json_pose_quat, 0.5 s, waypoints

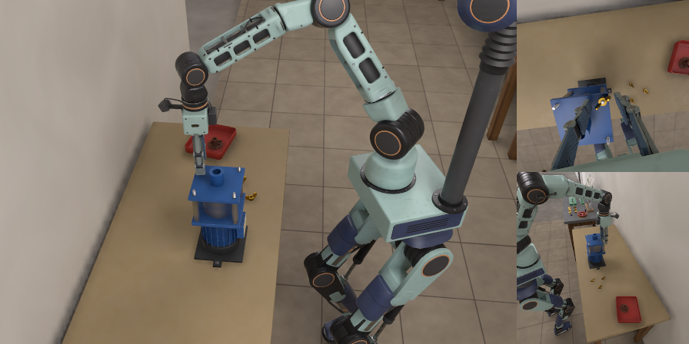R 521 -139 273, 0 -1 -100, -21 -98 1, 53. Base. Camera 649 969 1212, -19 -72 -66, -97 25 0
{"arm": {"position": [0.521, -0.139, 0.273], "rotation": [0.003, 0.994, -0.107, -0.002], "gripper": 0.053}, "base": [0.000, 0.000, 0.000]}

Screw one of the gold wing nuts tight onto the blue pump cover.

{"arm": {"position": [0.521, -0.138, 0.272], "rotation": [0.001, 0.918, 0.397, -0.004]}}
